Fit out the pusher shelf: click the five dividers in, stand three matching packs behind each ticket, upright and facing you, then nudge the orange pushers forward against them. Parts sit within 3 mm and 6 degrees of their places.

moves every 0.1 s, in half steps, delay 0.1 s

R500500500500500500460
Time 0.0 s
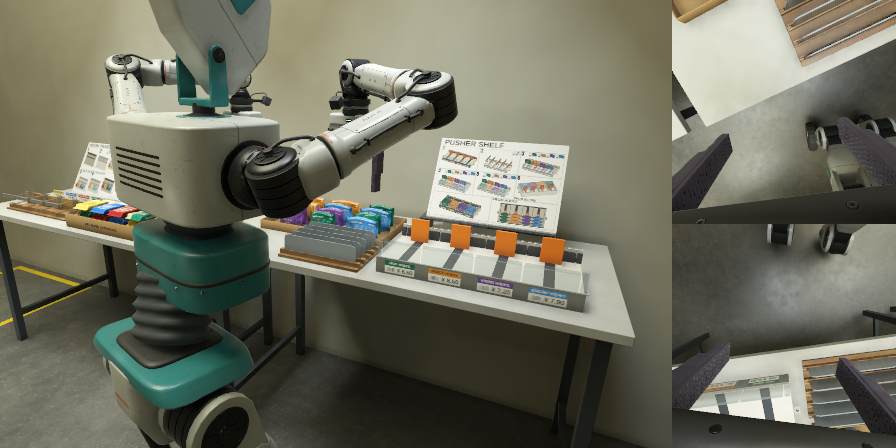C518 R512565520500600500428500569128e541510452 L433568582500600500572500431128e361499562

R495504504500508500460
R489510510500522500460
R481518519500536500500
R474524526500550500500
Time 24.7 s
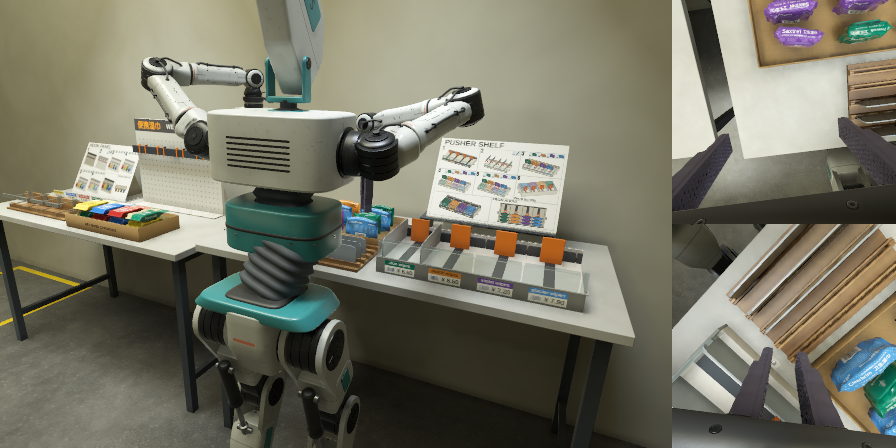C518 R523598586500600499487501599028e580515540 L433568634500600500590500456128e370499594

R383498536501562503500
R392496534501558503500
R416496525502546501500
R442498518502532501500
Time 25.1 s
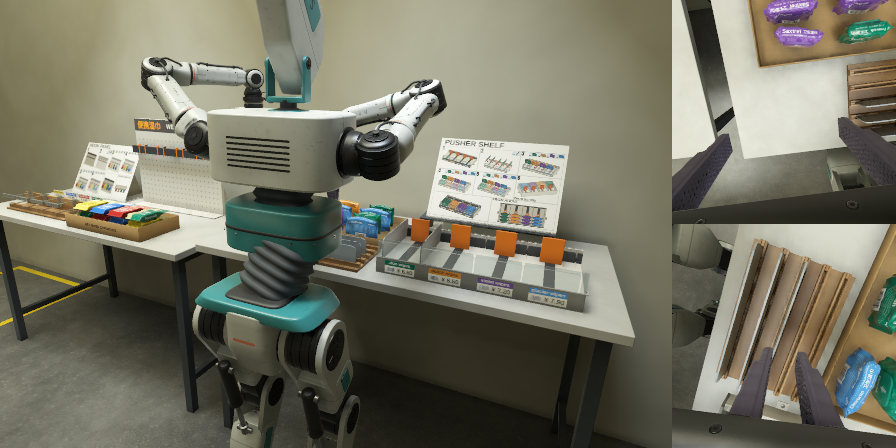C518 R498598593500600499532501595028e560512556 L433568634500600500590500456128e370499594

R470500510502516501500
hold
hold
hold
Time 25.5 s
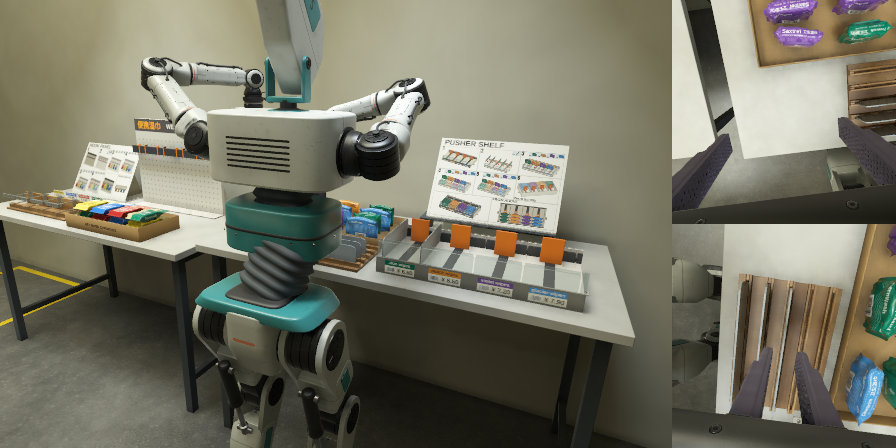C518 R490597595500600500546500589028e552511559 L433568634500600500590500456128e370499594

R512516496
R524536489
R534554483e528516494
R538566481e530520493
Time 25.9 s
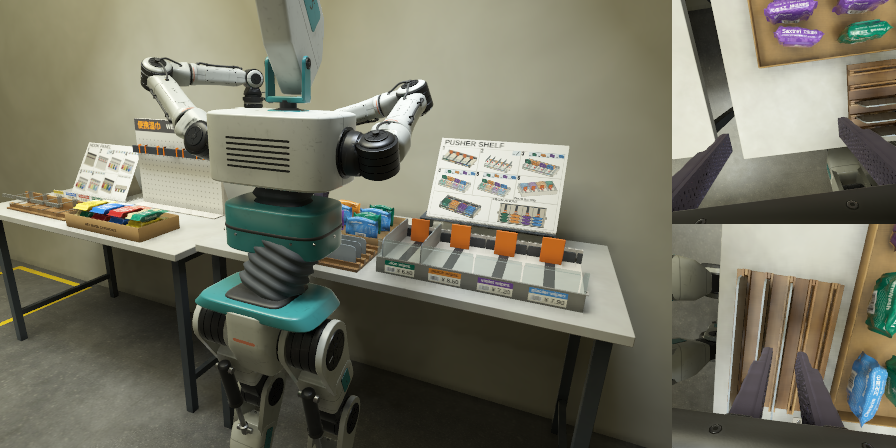C518 R492601594500600500546500589028e555513559 L433568634500600500590500456128e370499594

R529570483e523526498
R519568488e511530505
R509562496e504530509
R503558499e497530512
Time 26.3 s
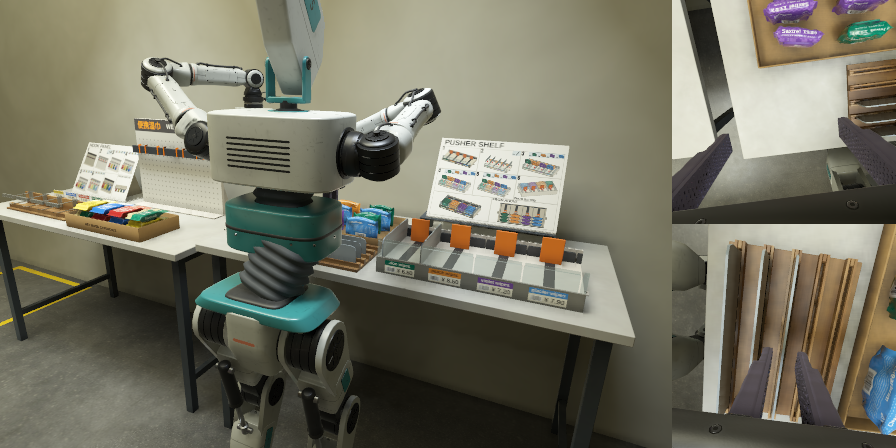C518 R499616591500600500546500589028e559518558 L433568634500600500590500456128e370500594

R500550500e493528512
R498538499e492520509
R500520500
hold
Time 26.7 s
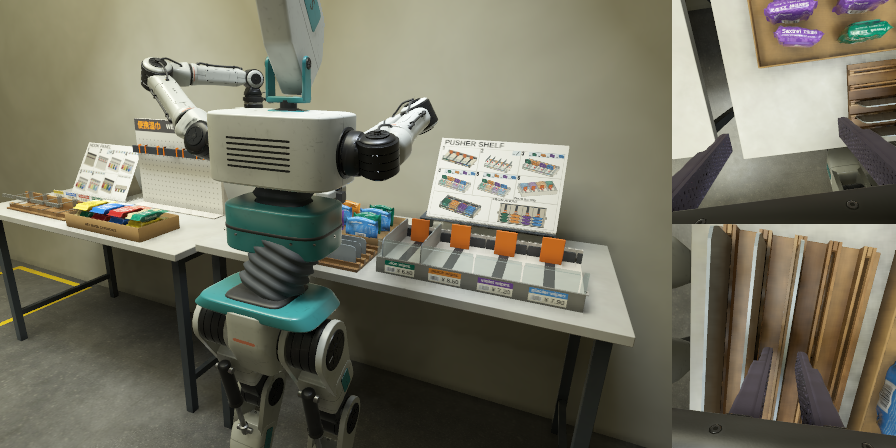C518 R499627591500600500546500589028e558524561 L433568634500600500590500456128e370500594

hold
hold
R499498502500500500472
hold
R500500500
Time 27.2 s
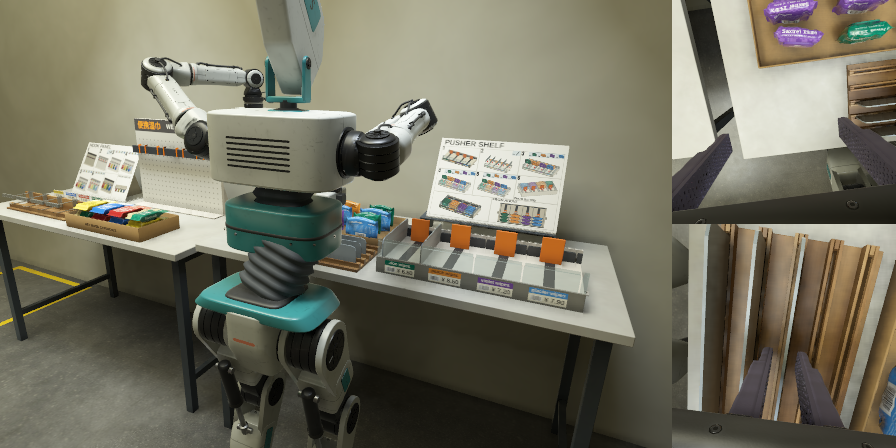C518 R499628591500600500546500589028e558525561 L433568634500600500590500456128e370499594

hold
hold
hold
hold
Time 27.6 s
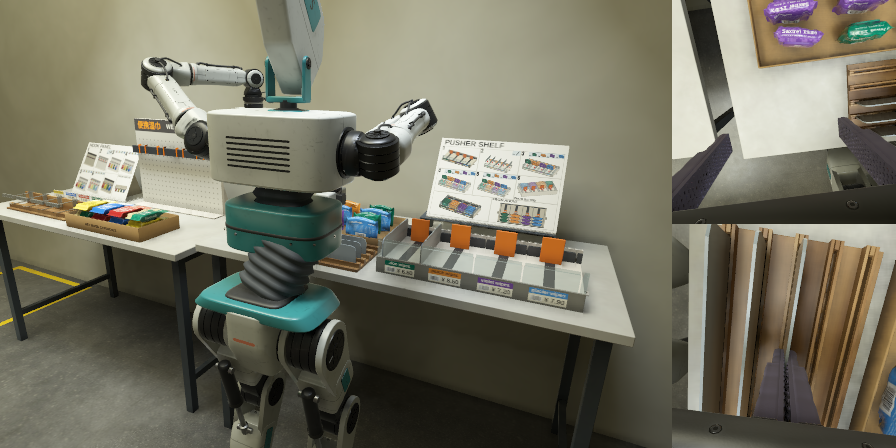C518 R499628591500600500546500589002e558525561 L433568634500600500590500456128e370499594

hold
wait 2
R500472500
R500442500
R500412500
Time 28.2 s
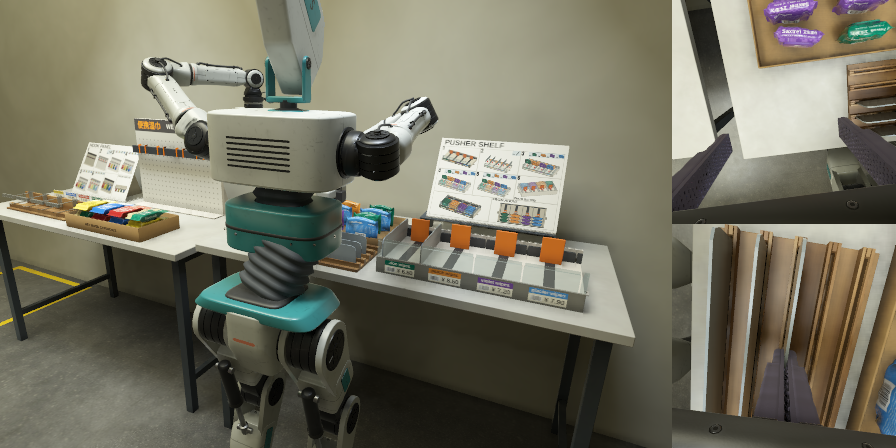C518 R499624591500600500546500589002e559523561 L433568634500600500590500456128e370499594

R504394498500502500500
R522398490499518502500
R545418481499536502500e538450451
R563454475498550499500e543460447
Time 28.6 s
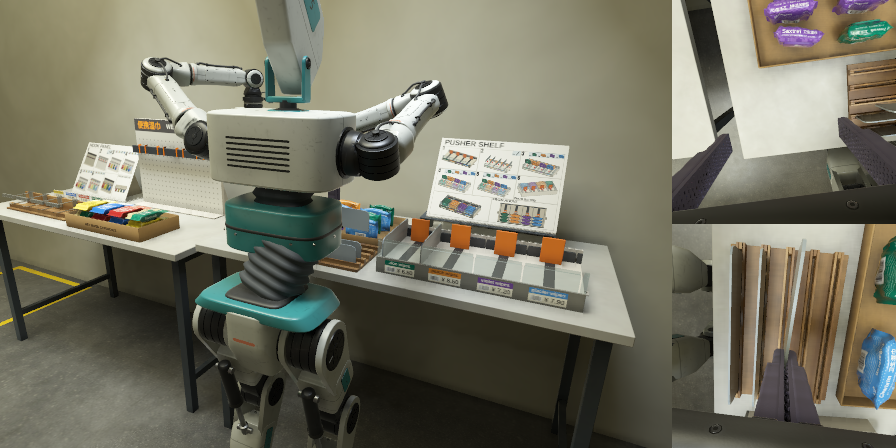C518 R502602589499600500554500584002e563513554 L433568634500600500590500456128e370499594

R572484472498558499500e548476445
R576498469498560499500
R577500468498560499500
R576500469498560499500
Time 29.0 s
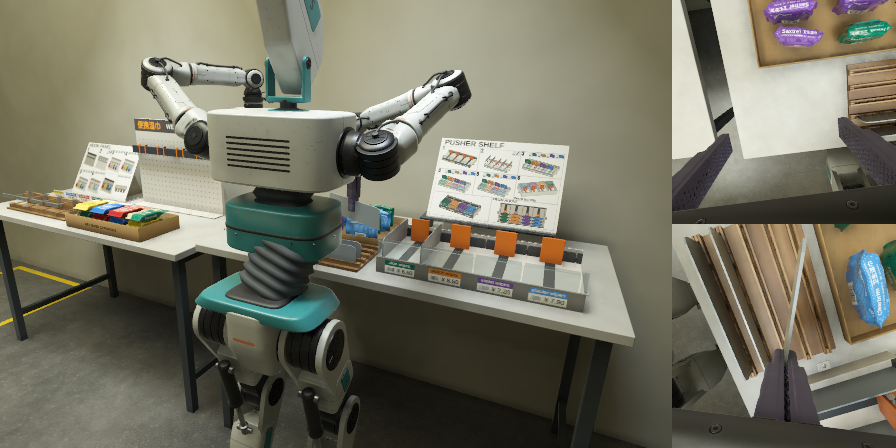C518 R518598583499600500585500553002e574506542 L433568634500600500590500456128e370499594

R576498469500562500500
R576498469498562499500
R576500469498560499500e534496434
R576500469498560499500e530496434
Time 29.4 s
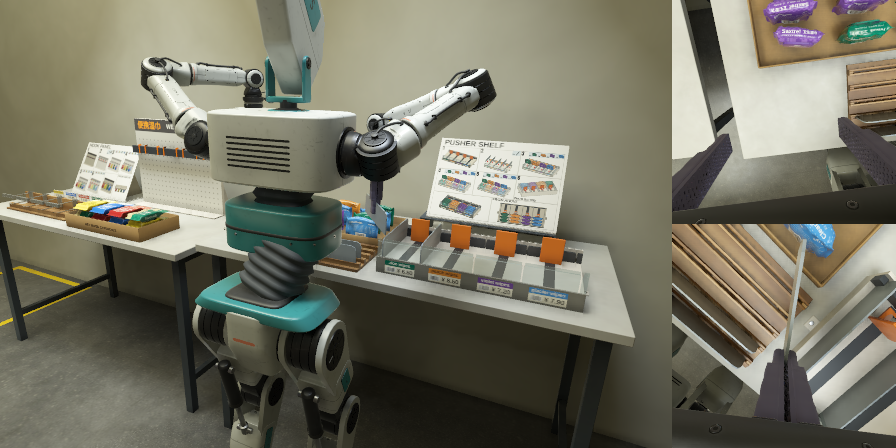C518 R533598577499600500599501515002e584506527 L433568634500600500590500456128e370499594

R574498468498560499500e531506432
R576498469499560497500e535528432
R576500469499560497500e536538431
R576500469498562499500e532544433
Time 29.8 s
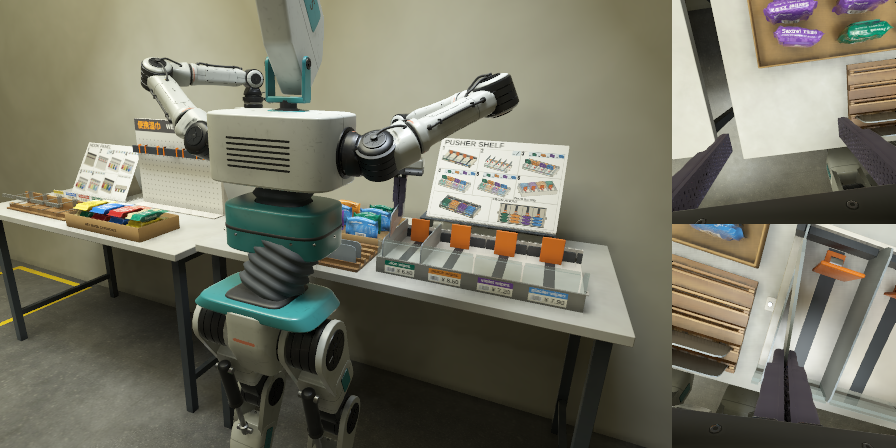C518 R552598570499600500593501463002e592509512 L433568634500600500590500456128e370500594

R576498469498562499500e525542433
R576498469498560499500e522544431
R576500469498560499500e515538434
R576500469498560499500e509534440
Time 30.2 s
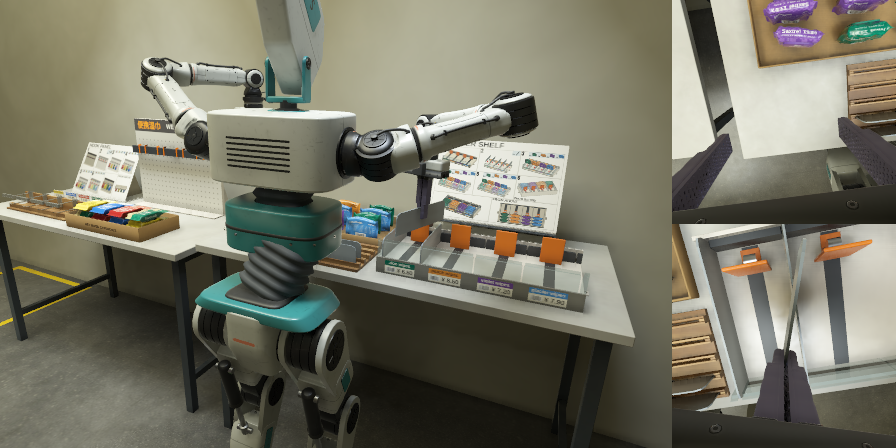C518 R568598563499600500566501425002e598519496 L433568634500600500590500456128e370500594

R576498469499560497500e506540445
R576498469499560497500
R576500469498560499500
R576498469500562500500
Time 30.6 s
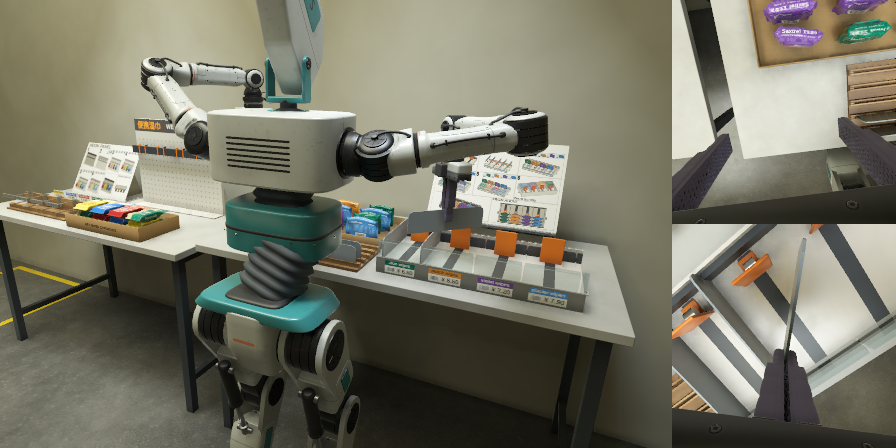C518 R583598557499600500531500405002e600527484 L433568634500600500590500456128e370500594

R576498469498562499500
R575498471498560499500
R575500471499560497500
R576500469499560497500
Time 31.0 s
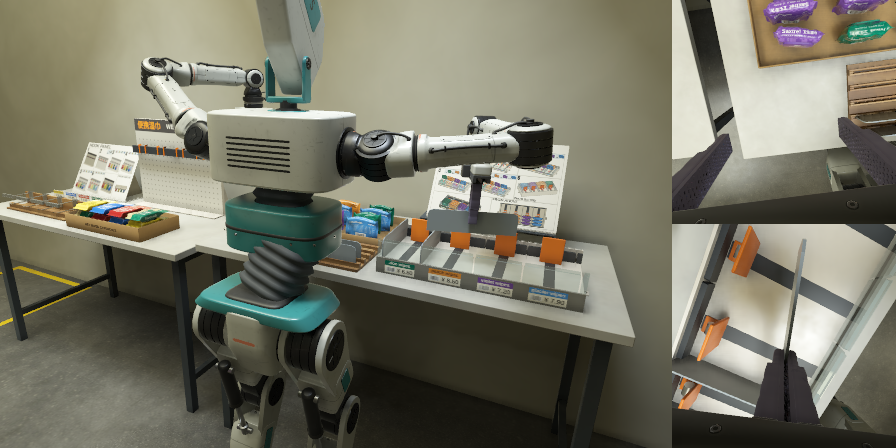C518 R602597550499600500478500402002e599532476 L433568634500600500590500456128e370500594

R574498468500560500500
R576498469500560500500
R576500469498560499500
R576498469498560499500
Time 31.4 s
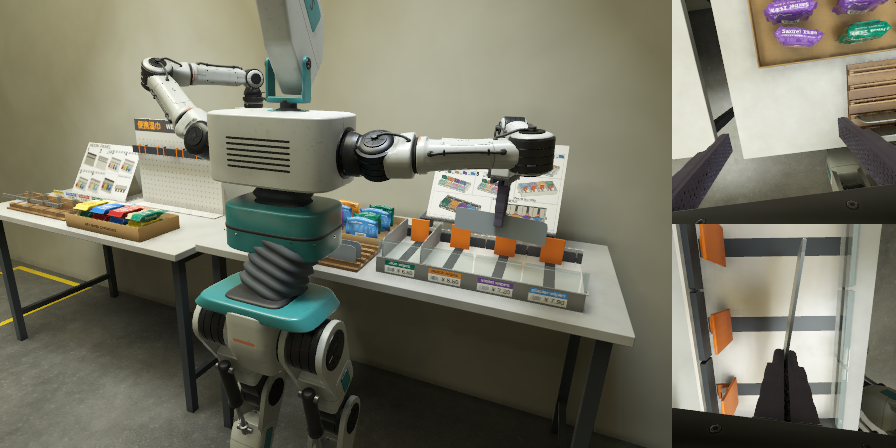C518 R619597543499600500437499423002e598535471 L433568634500600500590500456128e370500594

R576498469499560497500
R576500469499560497500e499494502
R576500469498560499500e503490511
R575498471498562499500e504490517
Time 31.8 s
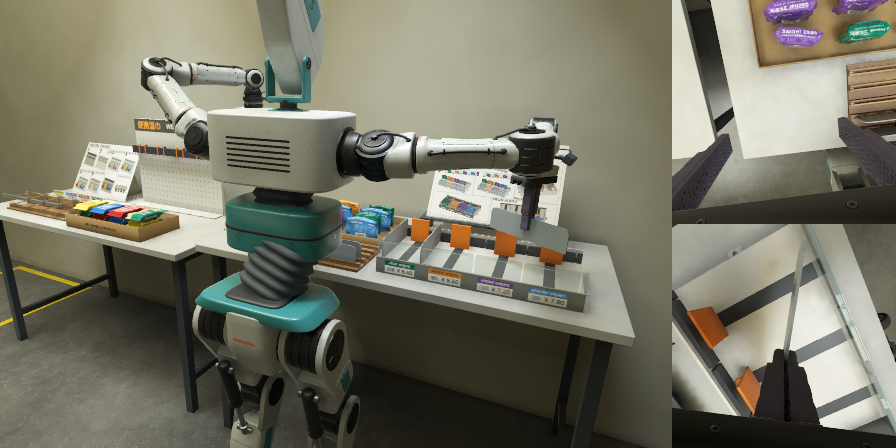C518 R635597536499600500409499460002e598535471 L433568634500600500590500456128e370499594

R576498469499562497500e504488519
R576498469499560497500e506490525
R575498471500560500500
R572500472498558499500
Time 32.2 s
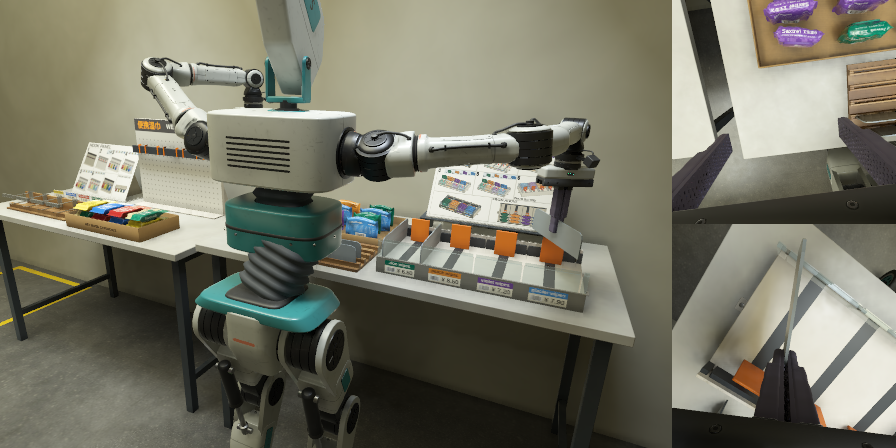C518 R652597529499600500400499506002e599533476 L433568634500600500590500456128e370500594

R569500472499554497500
R556498478499544497500
R537498486499530497500
R519498493499514497500
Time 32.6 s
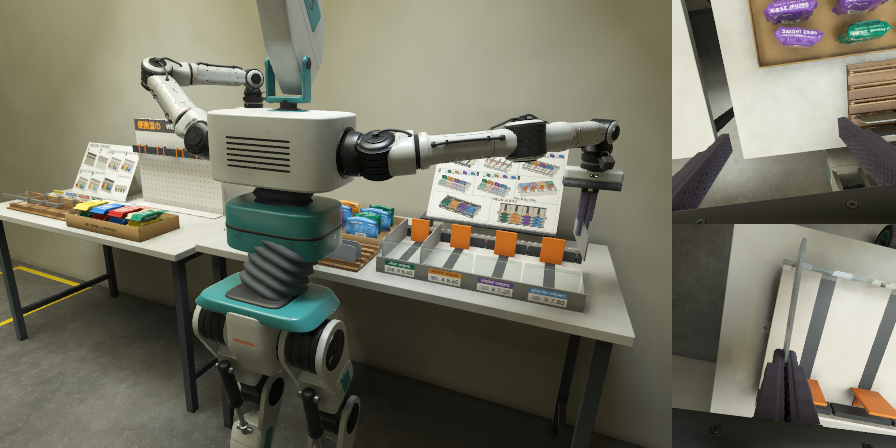C518 R665597524499600500409499542002e600531486 L433568634500600500590500456128e370499594

hold
R502500501500500500500
hold
hold
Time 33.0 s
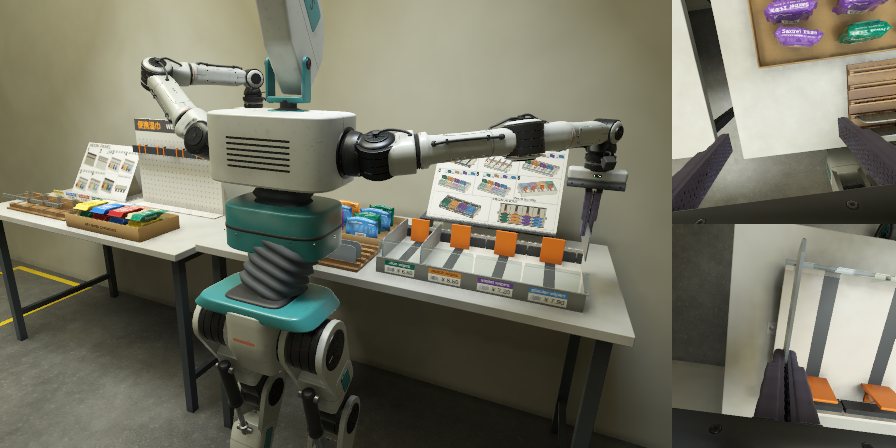C518 R667597524500600500411500545002e601531488 L433568634500600500590500456128e370499594

R498526499
R498554499
R500566500
R501564503
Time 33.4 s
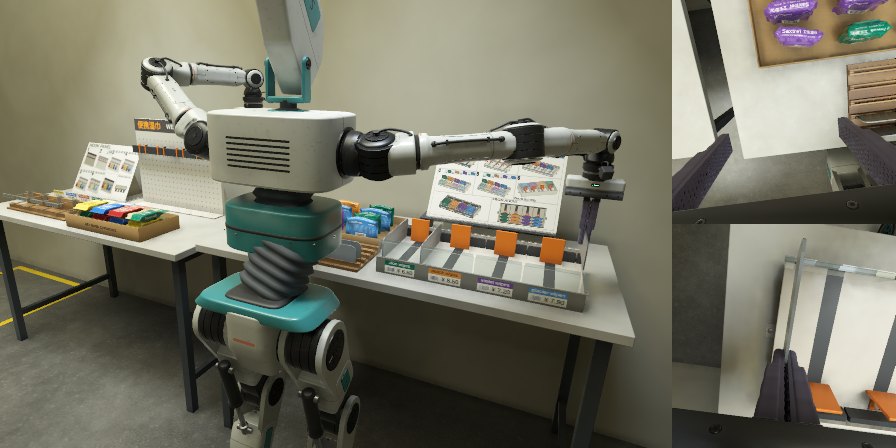C518 R667604524500600500411500545002e601533488 L433568634500600500590500456128e370499594

R501556506
R503548507
R504542505
R501538503
